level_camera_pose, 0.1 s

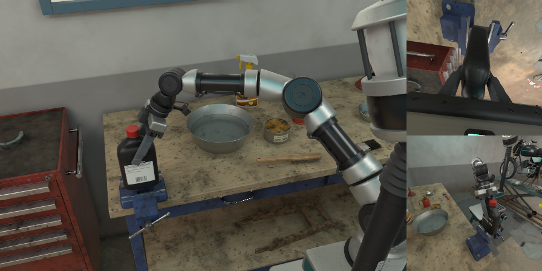R -227 745 900, -49 87 -12, 24 0 -97, 57. Camera 1906, -1 60 80, 100 2 0
R443686475451587488524500403057

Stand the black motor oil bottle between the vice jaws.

R443695475451587488524500403047
